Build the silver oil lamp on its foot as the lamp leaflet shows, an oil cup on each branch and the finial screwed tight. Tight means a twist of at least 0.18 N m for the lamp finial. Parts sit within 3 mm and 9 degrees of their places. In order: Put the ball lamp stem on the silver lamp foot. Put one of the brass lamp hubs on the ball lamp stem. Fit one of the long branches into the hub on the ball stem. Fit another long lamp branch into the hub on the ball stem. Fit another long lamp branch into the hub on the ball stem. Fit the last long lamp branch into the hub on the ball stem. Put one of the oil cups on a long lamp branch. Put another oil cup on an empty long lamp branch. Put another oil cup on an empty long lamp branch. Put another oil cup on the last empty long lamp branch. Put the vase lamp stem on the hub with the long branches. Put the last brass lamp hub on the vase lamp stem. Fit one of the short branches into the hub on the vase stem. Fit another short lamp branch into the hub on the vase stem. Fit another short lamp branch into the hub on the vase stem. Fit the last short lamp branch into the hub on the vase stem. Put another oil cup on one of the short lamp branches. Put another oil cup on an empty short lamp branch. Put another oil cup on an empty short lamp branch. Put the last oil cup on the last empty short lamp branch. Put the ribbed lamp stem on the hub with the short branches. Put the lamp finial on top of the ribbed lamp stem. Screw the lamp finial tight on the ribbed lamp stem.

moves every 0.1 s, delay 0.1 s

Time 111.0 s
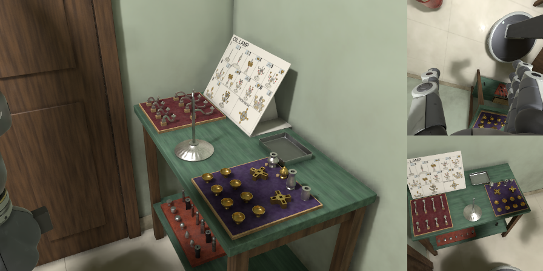C531 R437617328500600501438499578152t500408676i530590678m500590678r470590678e408472385

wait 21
Ri500501500r500501500
Ri500508497r500508497
Ri500517491r500517491
Ri500528483r500528483
hold
Ri500515488r500515488
Ri500508493r500508493
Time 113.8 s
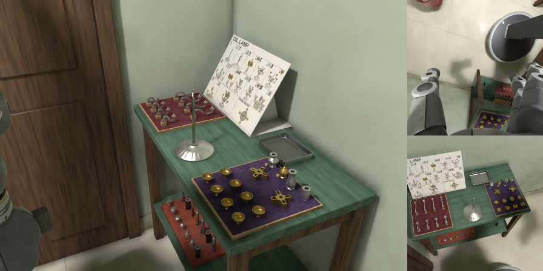C531 R437617328500600501438499578152t500407676i530617664m500590678r470617664e408472385

hold
hold
B501500502
B508500511
B520500525
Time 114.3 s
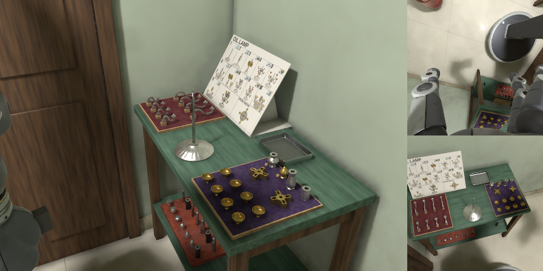C531 R437617328500600501437499578152t500407676i530625657m500590678r470625657e408472385

B532501541
R504500504 B542502554
B549503562
B553503567
B553503568
